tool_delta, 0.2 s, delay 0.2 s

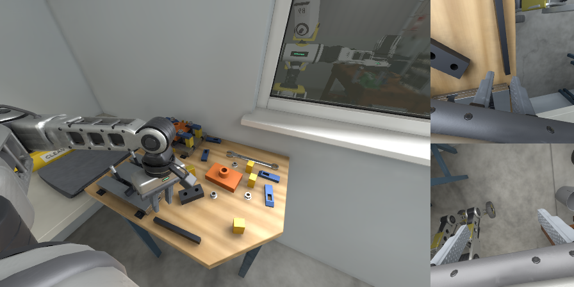R 477 251 -60, 0 100 0, 87 0 -50, 110. L -145 369 211, -14 98 -14, -67 -19 -71, 27. Base. Camera 457, 0 61 79, 100 0 0

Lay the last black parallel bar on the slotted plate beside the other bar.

R500500500 L539498524495508468500 B500500500
